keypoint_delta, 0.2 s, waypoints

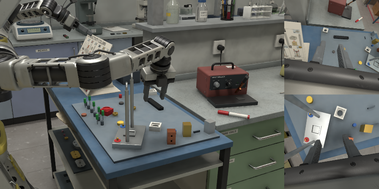R 44 416 1112, -12 95 30, 94 1 34, 53. L -242 251 1518, 79 57 22, 26 0 -96, 30. Base. Camera 607, 0 34 94, 100 0 0

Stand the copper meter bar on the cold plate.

R520542476506493532512492512 L500500500 B500500500
